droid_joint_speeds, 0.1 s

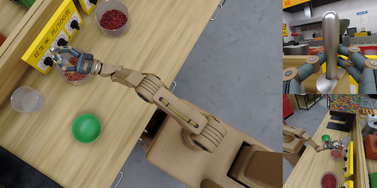R joints 7 77 66 127 93 -98, 637 26 1078, 88 31 36, 36 -93 -6, 10, tips 0 -10 119, 10 15 122, -10 12 121. Torso joints 485. Camera 236 118 1842, 9 -16 -98, -86 -51 0

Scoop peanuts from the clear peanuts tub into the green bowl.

[0.09, 0.60, -0.69, -0.18, 0.23, 0.30, 1.00, 0.000, 0.000, 0.000, 0.000, 0.000, 0.000, 0.000, 0.000, 0.000, 0.000]
